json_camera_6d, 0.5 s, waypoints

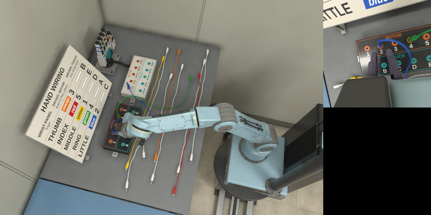R -198 110 1279, -62 17 77, 26 -88 40, 19. Base. Camera 1296, 1 -43 -90
{"arm": {"position": [-0.198, 0.110, 1.279], "rotation": [-0.743, -0.447, -0.499, 0.257, -0.878, 0.404], "gripper": 0.019}, "base": [0.000, 0.000, 0.000]}

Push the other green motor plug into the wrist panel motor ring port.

{"arm": {"position": [-0.123, 0.057, 1.249], "rotation": [-0.899, -0.065, -0.433, -0.031, -0.977, 0.212], "gripper": 0.019}, "base": [0.000, 0.000, 0.000]}
